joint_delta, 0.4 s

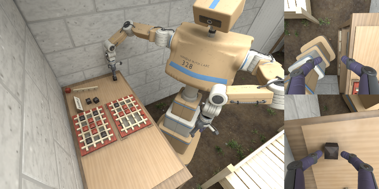R joints 92 102 -127 78 -55 7 17, 118 -676 854, 0 1 -100, 63 78 1, 44, tips 0 -31 146, 0 30 146. L joints 105 14 -112 102 -69 9 -31, 367 143 977, 0 0 -100, 88 -47 0, 45, tips 0 31 146, 0 -31 146. Torso joints 575. Base. Camera 879 82 1718, -59 -35 -73, -53 85 1

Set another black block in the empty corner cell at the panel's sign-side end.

R498495485498517504505500t500500500i500500500 L500500500500500500500499t500500500i500500500 B500500500
